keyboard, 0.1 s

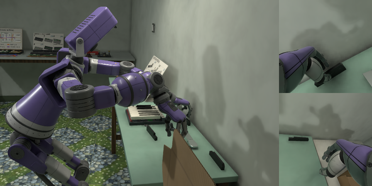R 158 442 826, 0 100 -1, 82 0 -57, 27, tips 15 26 125, 24 68 126, 6 68 125, -10 40 66. L 297 558 1282, 28 95 9, -91 30 -28, 22, tips 15 -28 124, 23 -65 125, 6 -65 125, -10 -41 66. Base. Camera 1415, 1 32 95, 100 -5 0

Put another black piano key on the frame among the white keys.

L> f2
